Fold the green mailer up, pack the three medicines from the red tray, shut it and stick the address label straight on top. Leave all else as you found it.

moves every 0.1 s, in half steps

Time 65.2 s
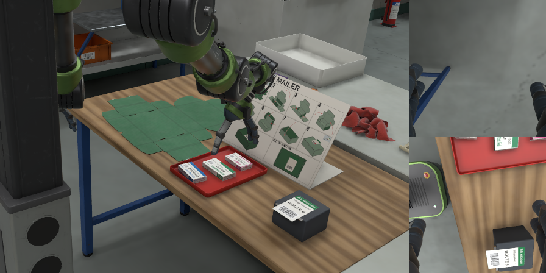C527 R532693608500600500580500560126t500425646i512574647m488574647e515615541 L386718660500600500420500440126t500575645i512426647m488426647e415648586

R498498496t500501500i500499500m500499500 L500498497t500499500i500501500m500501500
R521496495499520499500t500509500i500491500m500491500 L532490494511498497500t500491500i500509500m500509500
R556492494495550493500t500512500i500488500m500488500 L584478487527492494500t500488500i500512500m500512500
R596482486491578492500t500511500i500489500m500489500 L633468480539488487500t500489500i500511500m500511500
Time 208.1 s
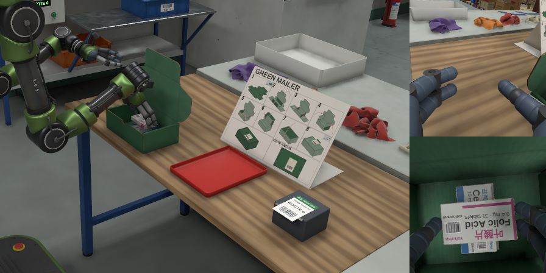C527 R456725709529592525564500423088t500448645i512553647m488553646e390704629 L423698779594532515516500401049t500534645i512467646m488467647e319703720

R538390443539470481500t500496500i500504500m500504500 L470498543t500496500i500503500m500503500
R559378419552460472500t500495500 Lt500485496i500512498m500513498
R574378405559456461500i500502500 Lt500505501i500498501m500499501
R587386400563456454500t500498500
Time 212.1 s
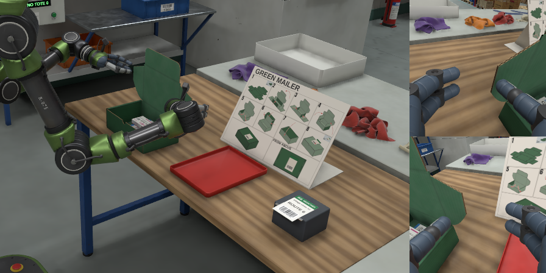C527 R500694670532532589594501465063t500459646i512540647m488539646e418699595 L437698761593533515516499401044t500531645i512470646m488470647e333699701

R526528585t500503500i500498500m500498500
R514516550t500514497i500489498m500489498
Rt500502500i500498500m500499500
Rt500514497i500489498m500489498
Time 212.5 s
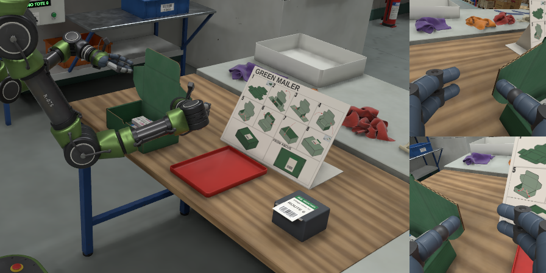C527 R503697681532532589594501466042t500471644i512530646m488530645e421697599 L437697761593533516517499401044t500531645i512470646m488470647e333699701

R499498501t500498501i500500501m500500501
Ri500500501
R495498503t500501501i500498501m500499501 L500498497500502500500t500497500i500504500m500504500
R483498519500494500500t500504501i500496501m500496501 L510498482500506500500t500496500i500505500m500505500
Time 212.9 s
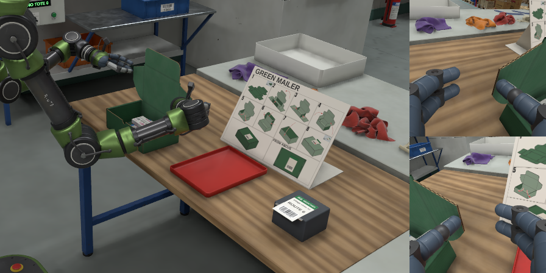C527 R503697681532532589594501465041t500471645i512529647m488529646e421697600 L437697761593533516517499401043t500531645i512470646m488471647e333699701

R465498539500488500500i500495500 L521498465500510500500m500505500
R455498551500484500500t500504500i500495500m500495500 L531498453500514500500t500496500i500504500m500505500
R455498551500486500500t500505500i500494500m500495500 L535498448500512500500t500496500i500504500m500505500
R464498535500490500500t500505500i500494500m500495500 L530498457500510500500t500496500i500504500m500505500
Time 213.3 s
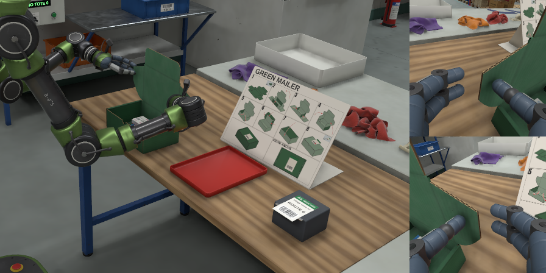C527 R498697688527533591596501471029t500477645i512523647m488523647e421697602 L441697755594533511511499401032t500526645i512476646m488477647e335699700

R474498517t500505500i500494500m500495500 L521500465t500496500i500504500m500505500
R482498502t500505500i500494500m500495500 L509498475500504500500t500496500i500504500m500505500
R484498497t500505500i500494500m500494500 L499498483t500496500i500504500m500505500
R487498494t500505500i500494500m500494500 L495498488t500496500i500504500m500505500
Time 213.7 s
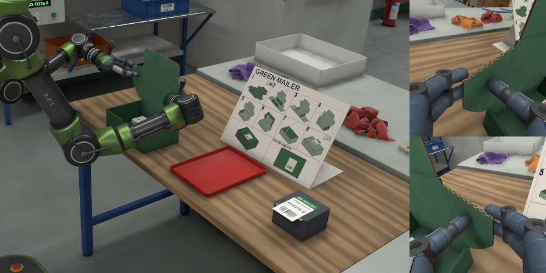C527 R495697690525533591596501474017t500483646i512516647m488518647e420697602 L444697751594533508509499400023t500521645i512481646m488482647e336699699

Rt500499500i500494500m500500499 L492498491t500496500i500504500m500501500
Rt500499500i500494500 Lt500496501i500504501m500499500
Ri500494500 Lt500496501i500504501
Ri500494500 Lt500501500i500505500
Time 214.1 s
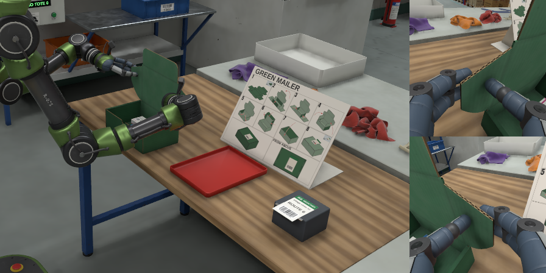C527 R494697689524533591596501474014t500483646i512509647m488518646e419698602 L443697750594533508508499400017t500517646i512485647m488482647e335699699

Rt500506498i500495498m500496499 Li500506500
Rt500518492i500487493m500486496 Li500506499
Rt500529484i500479488m500478491 Li500506500
Rt500529483i500478487m500477490 Li500506500
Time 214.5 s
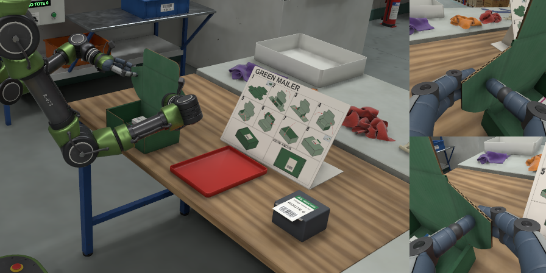C527 R494697689524533591597501474002t500490643i512505646m488513645e419698602 L443697750594533508508499400015t500519645i512491647m488482647e335699699

Rt500524486i500476486m500479490 Lt500495498i500504498m500505498
Rt500521488i500475485 Lt500482492i500512493m500515494
Lt500472485i500520488m500523490
R494498497499508501500m500482491 L496498496500494500500t500477488i500517490m500518492
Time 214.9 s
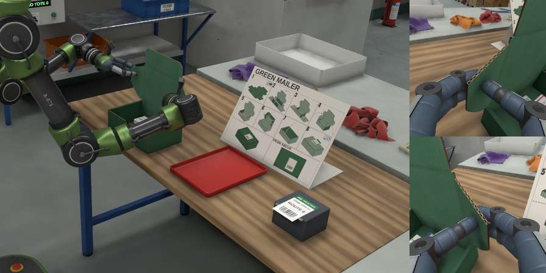C527 R494697689524533591597501474000t500492641i512504645m488510644e419698602 L443697750594533507508499400001t500511642i512496645m488489644e335699699

R486498498494522500500 L492498488500478503500t500479488i500520488m500517492
R477498496490538502500 L489498479500460508500t500480489i500521487m500517492
R471498496486550504500 L484498473499448513500t500479489i500522487m500518492
R470498497483554507500 L484498470498442514500
